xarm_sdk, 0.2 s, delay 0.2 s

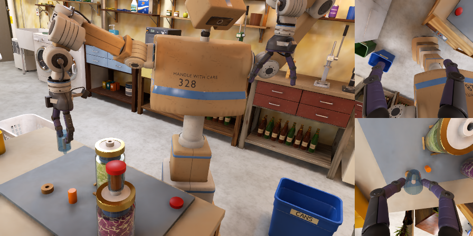R 392 -464 1046, 1 -1 -100, 74 67 0, 32, tips 0 -26 146, 0 23 146. L 282 201 1240, 0 0 -100, 0 -100 0, 126, tips 0 75 146, 0 -74 147. Base. Camera 1100 -199 1429, -92 10 -39, 7 99 9
right.set_servo_cartesian([391.8, -464.2, 1046.2, 179.8, 0.7, 132.0])
right.set_gripper_position(217)
right.move_thumb(0.0, -25.5, 145.9)
right.move_index(0.0, 23.4, 146.1)
left.set_servo_cartesian([282.2, 200.5, 1240.5, -180.0, 0.2, 0.0])
left.set_gripper_position(850)
left.move_thumb(0.0, 74.6, 146.0)
left.move_index(0.0, -74.0, 146.6)
base.move(0.0, 0.0, 0.0)

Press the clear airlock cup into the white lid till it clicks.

right.set_servo_cartesian([375.7, -378.1, 1101.4, 179.9, 0.1, 138.4])
right.set_gripper_position(119)
right.move_thumb(0.0, -14.1, 142.8)
right.move_index(0.0, 8.0, 141.2)
left.set_servo_cartesian([282.2, 200.4, 1240.3, -180.0, 0.2, 0.0])
